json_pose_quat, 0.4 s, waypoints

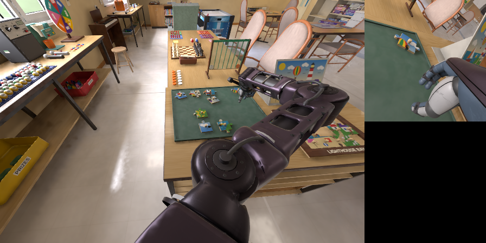R 74 -731 77, 0 -2 -100, -27 -96 2, 32, tips 12 17 105, 20 61 106, 6 62 105, -8 34 56, -18 33 50. Base. Head -60 48. Camera 88 -72 510, 34 -58 -74, -87 -50 0
{"arm": {"position": [0.074, -0.731, 0.077], "rotation": [0.008, 0.991, -0.137, 0.001], "gripper": 0.032, "thumb": [0.012, 0.017, 0.105], "index": [0.020, 0.061, 0.106], "middle": [0.006, 0.062, 0.105], "ring": [-0.008, 0.034, 0.056], "little": [-0.018, 0.033, 0.050]}, "base": [0.000, 0.000, 0.000], "head": [-1.047, 0.836]}

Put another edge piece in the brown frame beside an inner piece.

{"arm": {"position": [0.219, -0.704, 0.071], "rotation": [0.005, 0.994, -0.111, 0.000], "little": [-0.018, 0.032, 0.050]}}
